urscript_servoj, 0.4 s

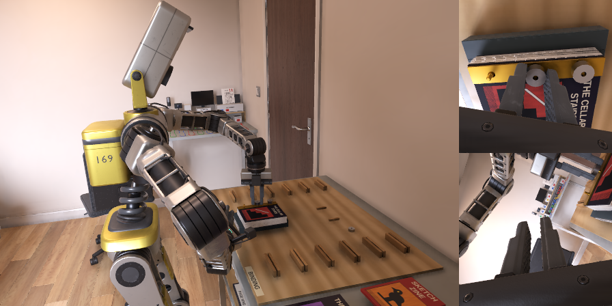R joints 59 68 -127 117 -137 -56 -129, 270 -113 148, 32 93 19, 57 -3 -82, 13. L joints 79 26 -97 100 -101 81 -32, 412 67 87, -1 0 -100, 96 -30 -1, 21. Torso joints 468. Base. Camera 112 -1045 604, 17 95 -27, 98 -20 -5
servoj([1.0318, 1.1822, -2.2114, 2.0414, -2.3932, -0.9799, -2.2557]) # right
rq_move(226) # right
servoj([1.3815, 0.4581, -1.6857, 1.7375, -1.7672, 1.4063, -0.5665]) # left
rq_move(207) # left
set_torso([0.468])
set_base([0.000, 0.000, 0.0000])

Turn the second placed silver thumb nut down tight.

servoj([1.4183, 0.4561, -1.7318, 1.7442, -1.7491, 1.3720, -1.4512]) # left
rq_move(218) # left
set_base([0.000, 0.000, -0.0001])
